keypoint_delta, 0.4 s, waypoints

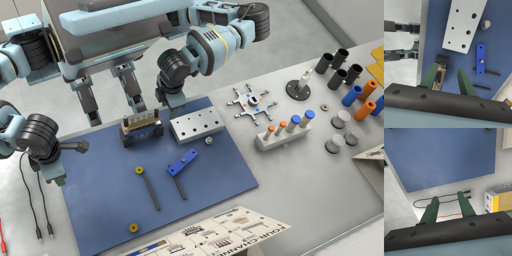R -262 885 378, 0 100 0, 42 0 -91, 42. L 28 909 627, -1 100 0, 43 1 -90, 45. Base. Camera 1066, 10 85 52, 99 -11 0

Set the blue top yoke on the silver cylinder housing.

R501500500499500500499500500 L556535430502500503479498489 B500500500
